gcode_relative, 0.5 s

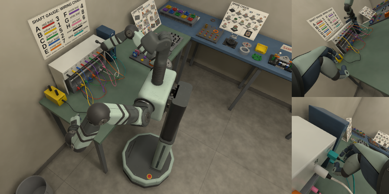R 580 -398 1074, 42 -18 -89, -20 -97 10, 13, tips 14 22 90, 15 58 92, 5 37 62, -8 34 55. L 392 301 1101, 5 -41 -91, -67 66 -33, 13, tips 14 -21 90, 14 -58 91, 5 -36 63, -8 -34 56. Base. Camera -81 738 2106, 15 -60 -79, -93 -35 8

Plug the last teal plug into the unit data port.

T1 G91 G1 X-2.0 Y0.9 Z-0.9 A-0.1 B-2.9 C0.4 S13.2
